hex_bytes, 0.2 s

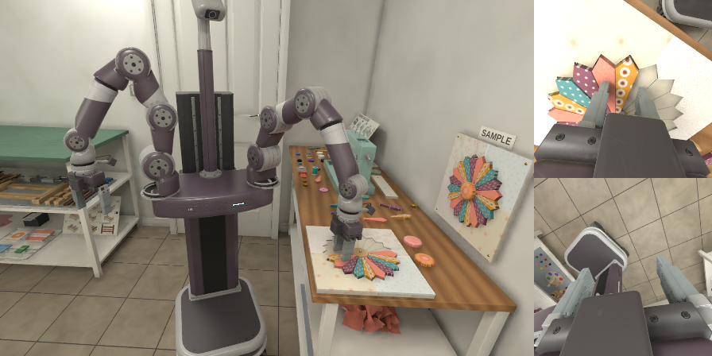R -546 448 797, 0 100 0, -96 0 29, 94. L 251 538 717, -1 100 0, -28 0 96, 40. Base. Camera 576, 1 38 92, 100 -3 0

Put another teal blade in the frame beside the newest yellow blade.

8008008008008008000007F88156EF7FF8017D5922800800800
